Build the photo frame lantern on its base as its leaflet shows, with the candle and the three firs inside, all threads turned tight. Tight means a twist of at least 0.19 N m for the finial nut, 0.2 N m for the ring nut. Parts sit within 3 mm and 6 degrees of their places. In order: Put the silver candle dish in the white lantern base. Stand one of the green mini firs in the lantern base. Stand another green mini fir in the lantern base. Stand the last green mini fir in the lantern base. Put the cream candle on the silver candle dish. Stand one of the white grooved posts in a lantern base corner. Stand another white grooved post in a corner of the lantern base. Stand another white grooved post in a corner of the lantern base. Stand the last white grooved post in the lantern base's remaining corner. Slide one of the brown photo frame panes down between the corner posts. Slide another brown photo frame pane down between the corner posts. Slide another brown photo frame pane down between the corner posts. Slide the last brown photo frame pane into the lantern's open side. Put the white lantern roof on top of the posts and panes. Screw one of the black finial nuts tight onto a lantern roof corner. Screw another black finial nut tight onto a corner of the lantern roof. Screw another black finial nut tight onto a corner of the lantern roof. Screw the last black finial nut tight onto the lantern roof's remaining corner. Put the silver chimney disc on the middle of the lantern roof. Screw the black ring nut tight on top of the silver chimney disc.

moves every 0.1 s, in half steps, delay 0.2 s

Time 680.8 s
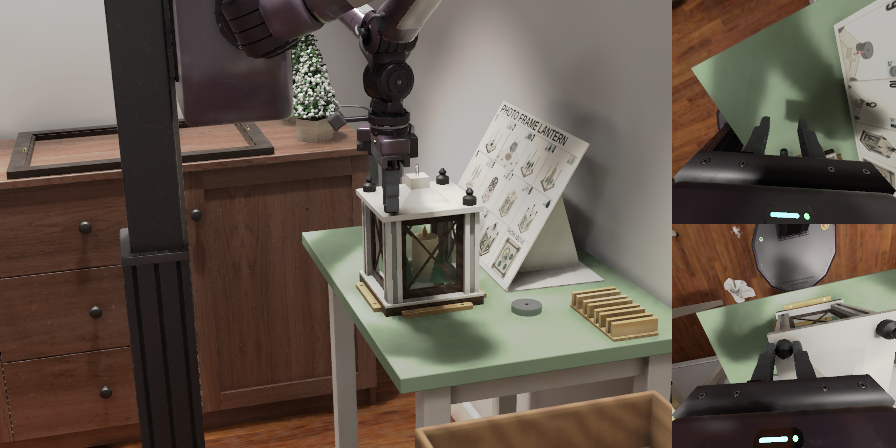C518 R514622644499600500488500599024e536511586 L516639732500600500597500474038e478532782

hold
R498500499500516500500
R498500499501538498500
R498500499501566498500
R498500499500590500500e503512495
R498500499502600501500
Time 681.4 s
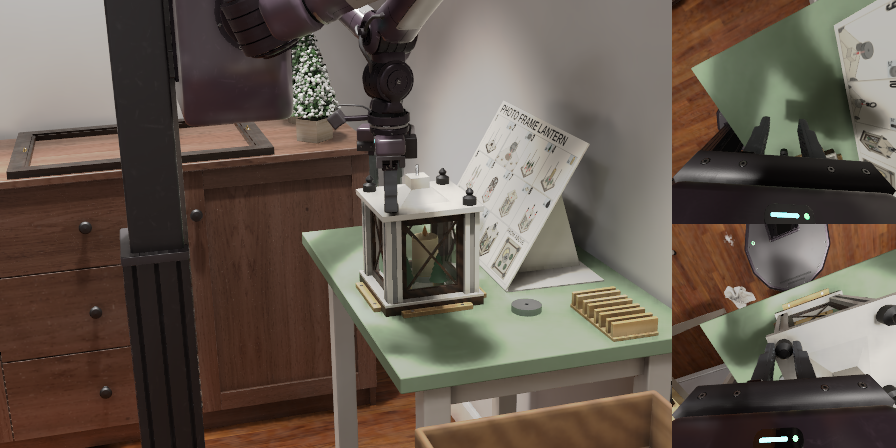C518 R514622644500600500517500598024e536513586 L516639732500600500597500474038e478532782

R498500499502604501500
R498500499500604500500e503514495
R498500499501604498500
R498500499501604498500
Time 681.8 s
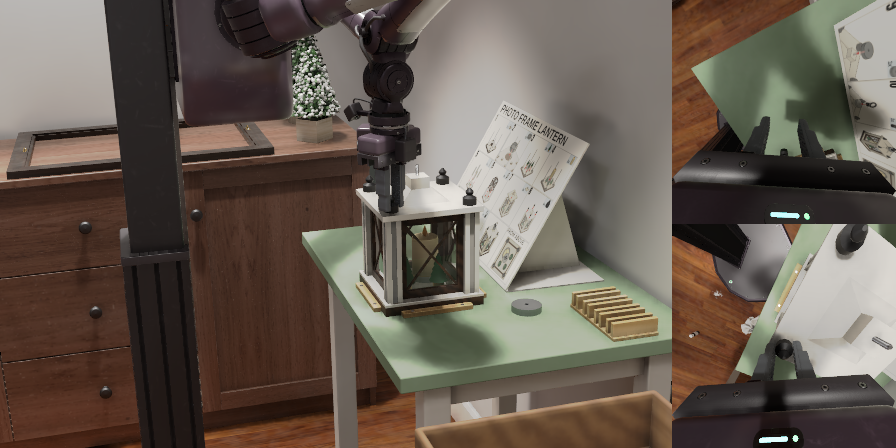C518 R514622644500600500582500558024e537516584 L516639732500600500597500474038e478532782

R498500499501602498500
R498500499501602498500e503512495
R498500499501604498500
R498500499501604498500
